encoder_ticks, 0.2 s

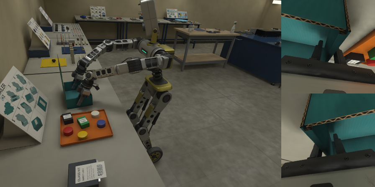R joints 88 5 -109 49 79 -56 49, 664 -55 38, 46 -1 -89, -5 100 -4, 30. L joints 96 24 -120 66 -96 48 -127, 651 187 40, 46 2 -89, -5 100 0, 30. Torso joints 407. Base. Camera 705 1223 708, -38 -78 -50, -92 39 9
3055,2102,807,2603,2943,1408,2609,30,3144,2322,678,2803,954,2595,606,30,407,0,0,2048

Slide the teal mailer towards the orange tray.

3126,2132,821,2664,2971,1354,2612,30,3218,2363,696,2865,978,2652,594,30,406,0,0,2048
